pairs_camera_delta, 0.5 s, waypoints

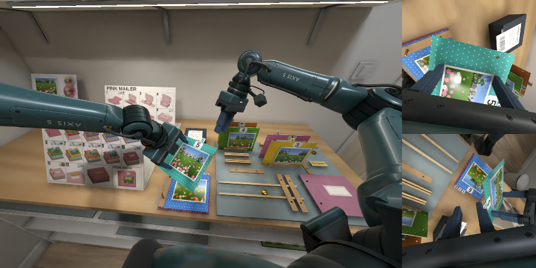R 69 -17 460, -33 86 39, -65 9 -75, 29. L -85 69 474, 28 45 85, 51 -82 27, 94. Base. Camera 511, 0 -80 -61

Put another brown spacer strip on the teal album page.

R: position x=+77 y=+76 z=+62 rotation rx=+10.7 ry=-13.9 rz=-20.8 | L: position x=+12 y=+85 z=-4 rotation rx=-20.2 ry=-30.9 rz=-4.2 grip=-10 | base forward=+0 left=+0 turn_left=+0.0
